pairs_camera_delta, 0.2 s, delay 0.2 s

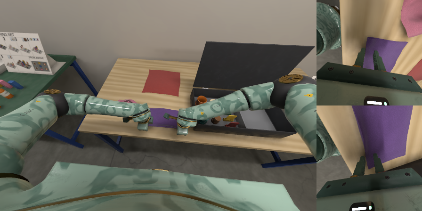R 124 128 620, 3 39 92, 11 -92 39, 25. L -70 109 632, 2 39 92, 11 -92 39, 25. Base. Head 5 55. Camera 605, 0 -57 -82

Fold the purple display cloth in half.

R: position x=-2 y=+5 z=-17 rotation rx=+0.0 ry=-0.3 rz=-0.4 | L: position x=-2 y=+5 z=-19 rotation rx=+0.1 ry=+0.0 rz=+0.0 | base forward=+0 left=+0 turn_left=+0.0 | head pan=-0.1 tilt=+0.0
